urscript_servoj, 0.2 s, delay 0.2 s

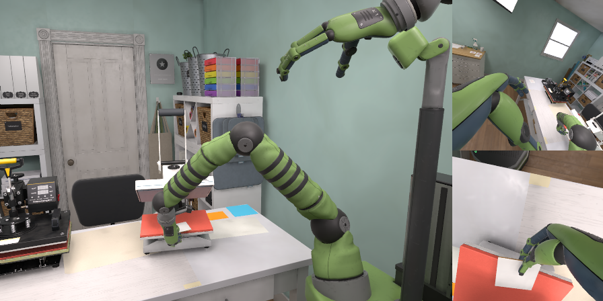R joints -14 39 -56 100 -24 41 -81, 464 -660 120, -34 -86 -38, 14 35 -93, 0, tips 17 32 146, 27 46 144, 6 48 144. L joints -73 -13 -14 84 -25 66 72, 352 22 713, 3 -77 -64, -100 -4 0, 118, tips 15 27 141, 23 -110 144, 6 -110 144. Torso joints 537. Camera 758 545 681, -38 -90 -18, -92 39 0
servoj([-0.2357, 0.6729, -0.9834, 1.7476, -0.4270, 0.7209, -1.4070]) # right
rq_move(255) # right
set_thumb([0.017, 0.032, 0.146]) # right
set_index([0.027, 0.046, 0.144]) # right
set_middle([0.006, 0.048, 0.144]) # right
servoj([-1.2773, -0.2253, -0.2444, 1.4725, -0.4355, 1.1519, 1.2581]) # left
rq_move(0) # left
set_thumb([0.015, 0.027, 0.141]) # left
set_index([0.023, -0.110, 0.144]) # left
set_middle([0.006, -0.110, 0.144]) # left
set_torso([0.537])

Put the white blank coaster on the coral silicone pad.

servoj([-0.2207, 0.6855, -0.9758, 1.7464, -0.4230, 0.7074, -1.4038]) # right
rq_move(254) # right
set_thumb([0.022, 0.069, 0.139]) # right
set_index([0.018, 0.026, 0.132]) # right
set_middle([0.006, 0.034, 0.135]) # right
